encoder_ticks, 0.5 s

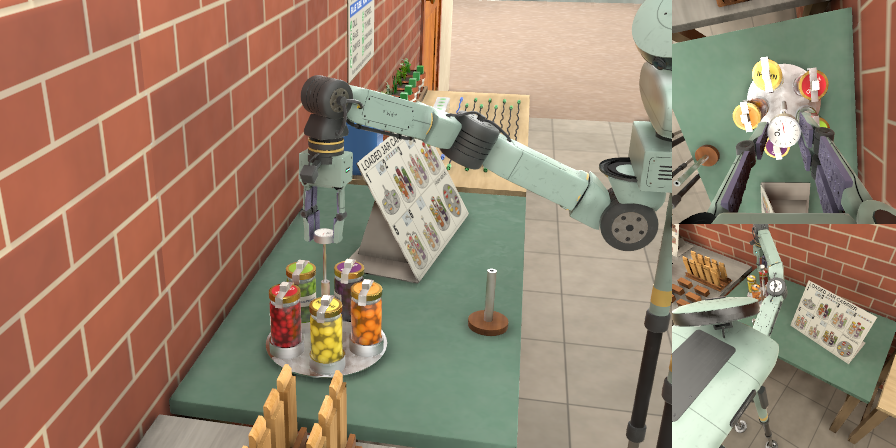R joints 0 115 -84 47 -73 108 -27, 788 292 245, 1 7 -100, 98 -19 0, 38. Torso joints 616. Base. Camera 470 1600 848, 20 -89 -40, -98 -22 -1
2043,3359,1092,2579,1220,3271,1737,38,616,0,0,2048

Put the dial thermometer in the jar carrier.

2100,3306,1087,2702,1213,3204,1788,29,616,0,0,2048
